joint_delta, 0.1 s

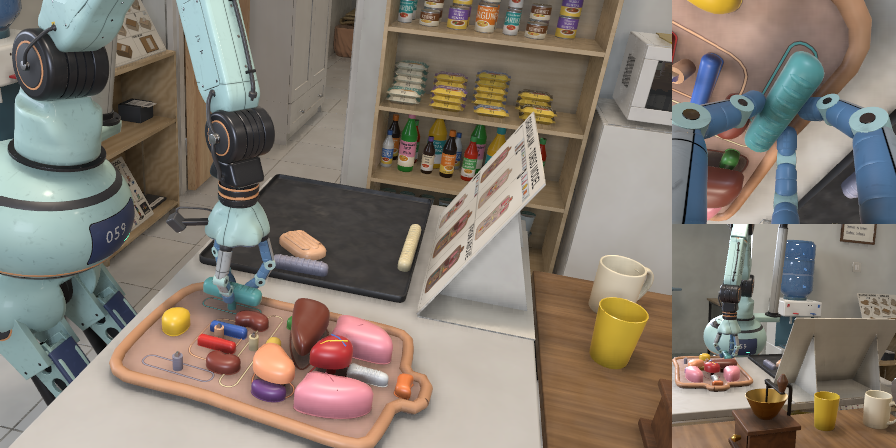R joints 23 27 120 8 25 -117, 359 -160 49, -1 1 -100, 6 100 1, 27, tips 0 -25 147, 15 12 145, -16 12 145. Torso joints 255. Base. Camera 677 -970 582, -18 88 -43, 97 24 8

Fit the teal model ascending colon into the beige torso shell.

R500506499501495499485t500508497i497495498m503495498 B500500500
